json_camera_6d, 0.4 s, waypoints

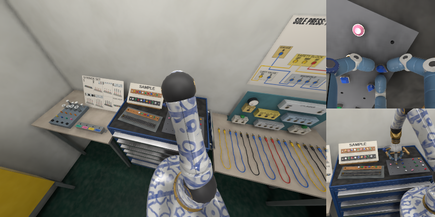R 98 45 807, 0 67 74, 38 -69 62, 22, tips 0 -19 133, 17 10 132, -16 9 132. Base. Camera 1605, 0 -67 -74
{"arm": {"position": [0.098, 0.045, 0.807], "rotation": [-0.926, -0.278, 0.254, 0.377, -0.687, 0.621], "gripper": 0.022, "thumb": [0.000, -0.019, 0.133], "index": [0.017, 0.010, 0.132], "middle": [-0.016, 0.009, 0.132]}, "base": [0.000, 0.000, 0.000]}

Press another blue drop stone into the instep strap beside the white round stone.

{"arm": {"position": [0.098, 0.045, 0.807], "rotation": [-0.926, -0.278, 0.254, 0.377, -0.688, 0.621], "gripper": 0.010, "thumb": [0.000, -0.012, 0.133], "index": [0.011, 0.006, 0.133], "middle": [-0.011, 0.007, 0.132]}, "base": [0.000, 0.000, 0.000]}
